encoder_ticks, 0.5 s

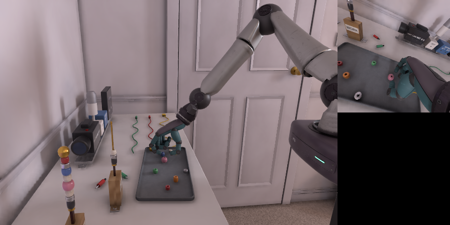R joints 66 56 43 108 -27 2 -10, 522 -162 25, 3 26 -97, 100 -9 0, 17, tips 17 25 106, 17 69 108, 7 44 74, -10 40 66, -21 39 59. Torso joints 627. Base. Camera 507 572 401, 1 -96 -28, -100 -1 0
2804,2689,2532,3278,1746,2066,1936,17,17,25,106,17,69,108,7,44,74,-10,40,66,-21,39,59,627,0,0,2048

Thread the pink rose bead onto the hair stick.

2777,2718,2504,3266,1743,2038,1933,17,17,25,106,17,69,107,7,44,74,-10,40,66,-21,39,59,627,0,0,2048
